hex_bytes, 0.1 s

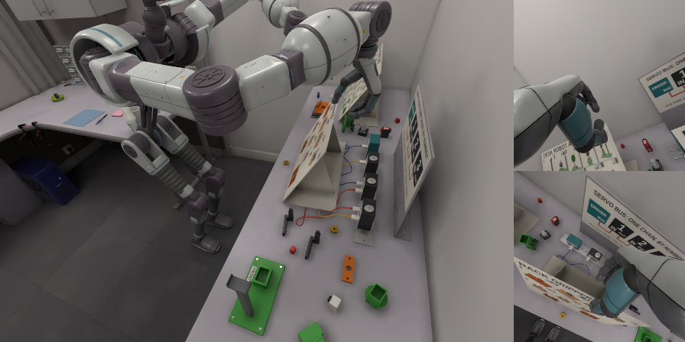R 248 414 741, -51 84 20, 78 55 -31, 47, tips 21 25 153, 30 92 155, 6 92 154. L 340 364 1057, 56 82 -14, -79 58 20, 8, tips 24 -38 133, 26 -78 135, 8 -54 93. Base. Camera 1483, -7 67 74, 99 11 0

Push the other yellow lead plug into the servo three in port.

7C67F17F67D77FA804A987FF82F8008007D88007FF7D7802800800800800800800EF9800800800800800800800800800800800800
